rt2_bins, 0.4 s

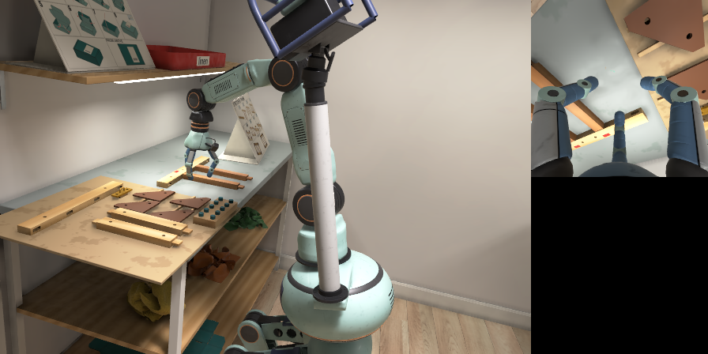R 415 -117 78, 0 0 -100, 87 49 0, 69, tips 0 -43 146, 36 21 146, -37 21 146. Base. Camera -146 1157 534, 23 -92 -31, -95 -28 12

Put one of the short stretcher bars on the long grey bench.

0 126 204 131 128 128 128 132 128 128 128 128 128 128 128 128 128 128 128 128
